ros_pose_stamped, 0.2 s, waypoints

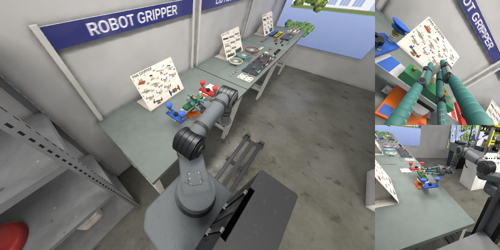R 515 -459 171, 100 1 1, -1 2 100, 23. Base. Camera -7 113 793, 44 -46 -77, -73 -69 0
pose: {position: {x: 0.5150, y: -0.4586, z: 0.1710}, orientation: {x: 0.490, y: 0.507, z: 0.498, w: 0.505}}
gripper: {position: 0.0232}
base: {forward: 0.0000, left: 0.0000, turn_left: 0.000}

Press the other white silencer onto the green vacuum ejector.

pose: {position: {x: 0.5140, y: -0.4518, z: 0.1701}, orientation: {x: 0.490, y: 0.507, z: 0.498, w: 0.505}}
gripper: {position: 0.0133}
